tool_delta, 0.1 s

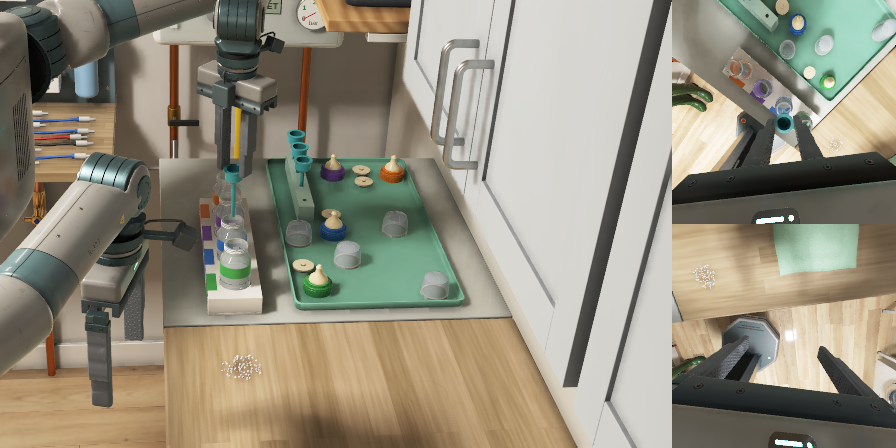R -213 869 1095, 0 100 0, -12 0 -99, 128. L -106 835 1598, 0 100 0, 84 0 -54, 35. Base. Camera 1052, 4 51 86, 100 -8 0

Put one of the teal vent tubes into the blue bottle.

R500500500 L500500513500500500496 B500500500
